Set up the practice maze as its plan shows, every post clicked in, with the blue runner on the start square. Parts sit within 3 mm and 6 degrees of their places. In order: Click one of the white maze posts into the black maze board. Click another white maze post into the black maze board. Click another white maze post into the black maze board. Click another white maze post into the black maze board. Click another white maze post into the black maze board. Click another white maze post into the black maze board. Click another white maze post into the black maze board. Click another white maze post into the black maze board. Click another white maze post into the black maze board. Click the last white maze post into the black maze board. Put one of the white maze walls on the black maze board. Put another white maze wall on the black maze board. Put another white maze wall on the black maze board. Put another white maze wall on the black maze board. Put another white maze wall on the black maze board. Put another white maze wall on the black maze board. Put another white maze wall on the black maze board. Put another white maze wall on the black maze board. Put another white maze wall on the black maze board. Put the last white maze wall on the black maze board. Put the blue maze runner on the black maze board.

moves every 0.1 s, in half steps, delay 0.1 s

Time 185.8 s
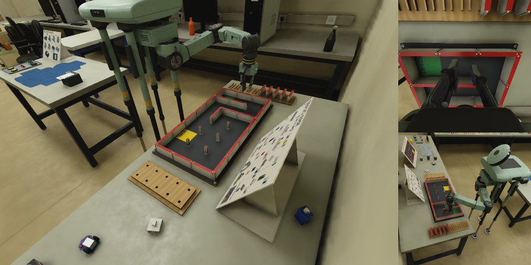C540 R564632498499600500582500443025e525576579

R601502582
R598504580
R591510573
R570518557
R539528531
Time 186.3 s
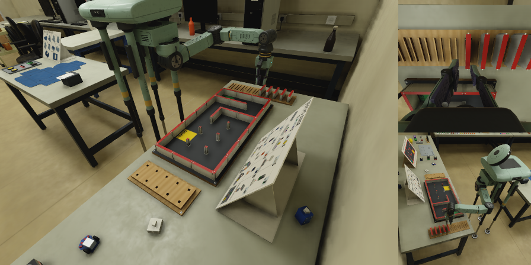C540 R589633519499600500582500443025e524579582

R517528511
R504518501
R501508498
hold
hold
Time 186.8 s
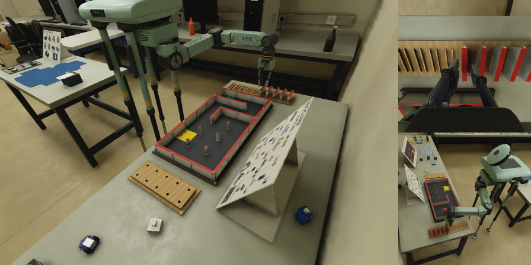C540 R592638522500600500582500443025e524581581

hold
R498514499
R498530499
R500538500
R500534500500500500475
R500520500
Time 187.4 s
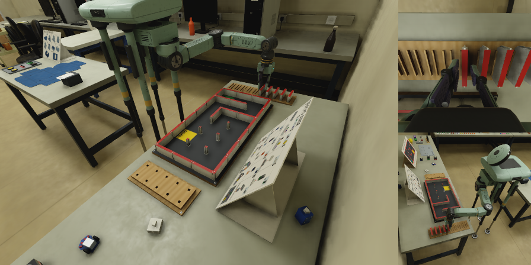C540 R592644521500600500582500443025e525584582

hold
R500500500
hold
hold
hold
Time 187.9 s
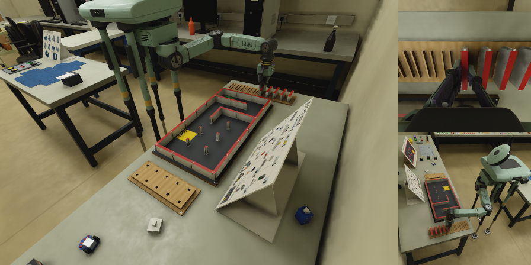C540 R592646521500600500582500443012e525585582

hold
R500498500
R500484500
R498462499
R496428492
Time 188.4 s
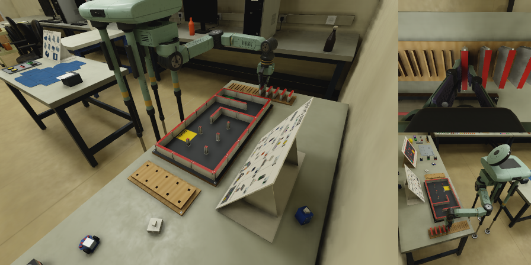C540 R592644521500600500582500443011e525584582

R486410481
R460432444
R434470408
R423496388
R419500383
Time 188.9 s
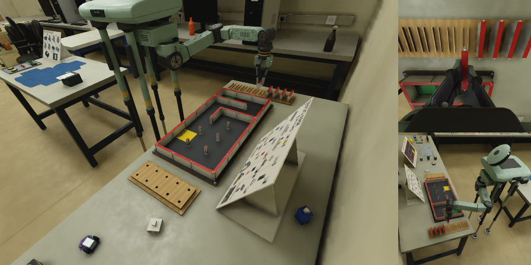C540 R582629508501600500582500443011e525576579

R418500385
R417500387
R417500387
R418500385
R417500384e536496418
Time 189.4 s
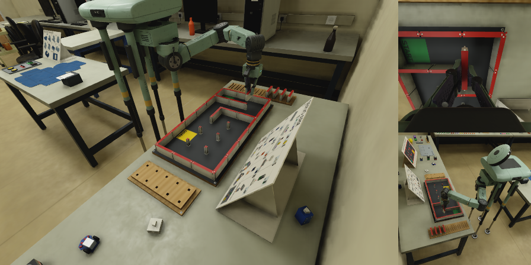C540 R561629478500600501582500443011e533572566

R420502389
R420502386
R420500389
R420498386
R420500386
